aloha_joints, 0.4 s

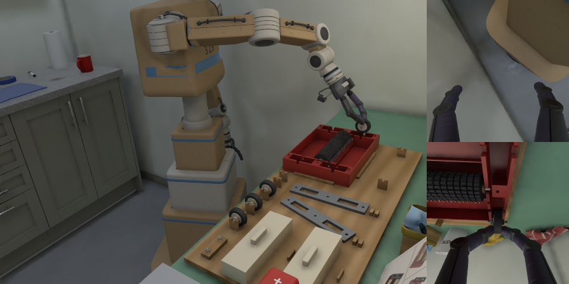R joints 93 -3 -117 50 -64 -18 81, 613 -176 932, 56 -26 -79, 42 91 0, 8, tips 0 -13 145, 0 12 146. L joints -17 12 -16 40 -4 -14 61, 47 333 463, 9 0 -100, -76 -65 -6, 126, tips 0 75 146, 0 -74 147. Torso joints 528. Base. Camera 439 -1322 1409, -25 87 -43, 97 23 -9
[-0.299, 0.206, -0.279, 0.692, -0.076, -0.247, 1.059, 1.00, 0.000, 0.075, 0.146, 0.000, -0.074, 0.147, 1.630, -0.058, -2.047, 0.879, -1.118, -0.321, 1.415, 0.06, 0.000, -0.013, 0.145, 0.000, 0.012, 0.146, 0.528, 0.000, 0.000, 0.000]

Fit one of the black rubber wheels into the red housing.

[-0.298, 0.206, -0.279, 0.691, -0.076, -0.247, 1.059, 1.00, 0.000, 0.075, 0.146, 0.000, -0.074, 0.147, 1.631, -0.045, -2.046, 0.899, -1.115, -0.330, 1.419, 0.00, 0.000, 0.007, 0.135, 0.000, -0.019, 0.129, 0.528, 0.000, 0.000, 0.000]
